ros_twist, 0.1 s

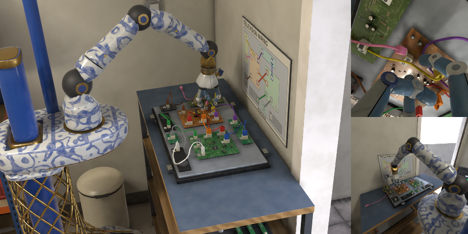R 582 118 68, -6 6 -100, 8 -99 -7, 36, tips 0 28 103, 21 12 147, -22 12 147. Base. Camera 104 -1693 1053, 16 86 -49, 97 -22 -6

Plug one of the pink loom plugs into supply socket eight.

twist: {linear: {x: 0.020, y: 0.026, z: 0.060}, angular: {x: 0.05, y: 0.31, z: 0.23}}
gripper: {position: 0.035}
thumb: {thumb_x: 0.000, thumb_y: 0.000, thumb_z: 0.000}
index: {index_x: 0.000, index_y: 0.000, index_z: 0.000}
middle: {middle_x: 0.000, middle_y: 0.000, middle_z: 0.000}
cmd_vel: {linear: {x: 0.000, y: 0.000}, angular: {z: 0.00}}
